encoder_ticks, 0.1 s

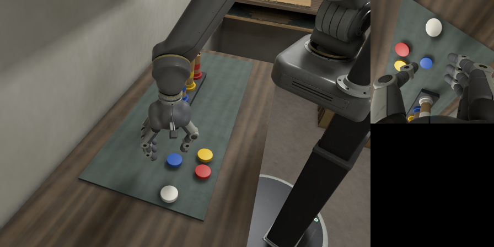R joints -76 42 -12 108 6 36 -2, 274 475 128, 1 1 -100, 69 73 1, 68, tips 0 -47 176, 30 44 178, 0 45 178, -30 44 178. Torso joints 913. Base. Camera -109 875 720, 47 -58 -67, -74 -67 5
1189,2524,1914,3280,2112,2454,2028,68,0,-47,176,30,44,178,0,45,178,-30,44,178,913,0,0,2048

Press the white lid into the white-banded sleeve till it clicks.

1142,2575,1919,3235,2123,2448,2079,69,0,-47,176,30,44,178,0,45,178,-30,45,178,913,0,0,2048
